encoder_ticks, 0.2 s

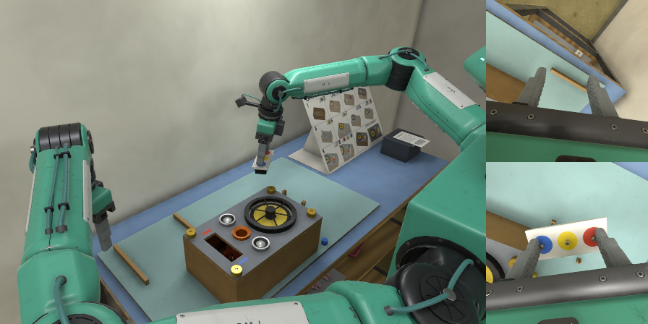R joints 109 25 -104 88 -75 78 28, 648 -72 185, 9 8 -99, 54 -84 -1, 76. L joints 110 63 -100 88 99 -99 -42, 603 464 222, 0 -1 -100, 92 40 0, 56. Torso joints 545. Base. Camera 15 618 716, 62 -59 -51, -69 -72 0
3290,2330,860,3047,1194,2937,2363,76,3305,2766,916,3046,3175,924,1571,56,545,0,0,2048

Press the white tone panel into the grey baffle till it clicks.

3300,2280,878,3052,1222,2946,2318,66,3304,2766,916,3047,3175,925,1571,56,545,0,0,2048
